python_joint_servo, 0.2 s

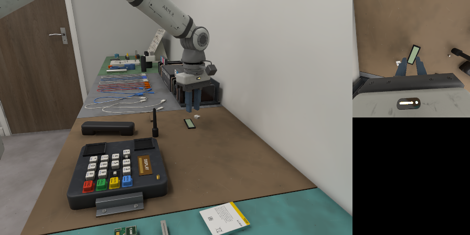R joints -10 54 69 0 56 89, 728 112 65, 0 0 -100, -98 -18 0, 24. Torso joints 488. Base. Camera 370 -506 339, 39 83 -40, 90 -43 0
arm.servo_j([-0.166, 0.947, 1.207, 0.000, 0.984, 1.557])
arm.gripper.move(0.024)
torso.move(0.488)
base.move(0.000, 0.000, 0.000)

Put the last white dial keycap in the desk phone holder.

arm.servo_j([-0.200, 1.063, 1.001, 0.000, 1.074, 1.529])
